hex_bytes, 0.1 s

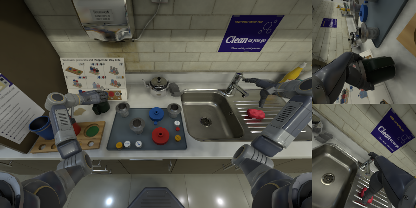R 484 428 427, 0 98 21, -1 -21 98, 96, tips -12 -11 117, 26 138 102, 4 140 113, -16 134 108, -36 121 88. L -365 546 511, -15 69 71, -98 0 -20, 82, tips 17 1 126, 21 -96 126, 4 -96 125, -13 -95 121, -27 -94 107. Base. Head 0 49. Camera 651, 0 75 66, 100 0 0

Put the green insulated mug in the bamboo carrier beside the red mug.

8008008008008008000008008008008008008008008008008008008008008008007FD81279476980076F4C07EB8057FF80080080080080080080D804802800800800800800800800800
